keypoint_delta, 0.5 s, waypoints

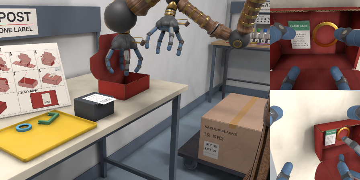R 153 205 1435, -18 94 -29, -96 -24 -17, 159, tips 0 -89 179, 89 0 179, 0 89 179, -89 0 179. L -54 294 1328, 0 100 0, 22 0 -98, 104, tips 0 61 178, 62 0 179, 0 -62 179, -62 0 179. Base. Camera 1264, 0 29 96, 100 0 0

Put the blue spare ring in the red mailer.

R499500499505500502497498500t500500500i500500500m500500500r500500500 L402497338502499499502501499t500500500i500500500m500500500r500500500 B500500500
